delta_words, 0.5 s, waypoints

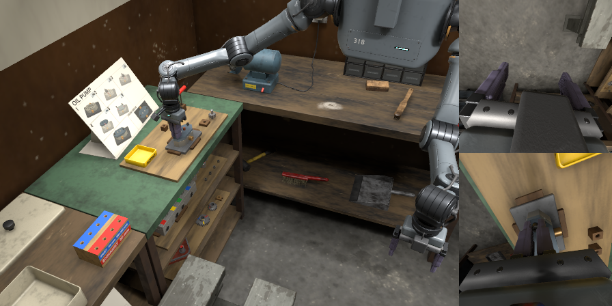R -270 952 1310, 0 100 0, -85 0 53, 11. L 444 882 617, 0 100 0, -85 0 52, 94. Base. Camera 1044, -3 63 78, 100 5 0

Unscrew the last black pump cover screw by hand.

R up 2 tipaway 0 open 50 L right 0 B500500500
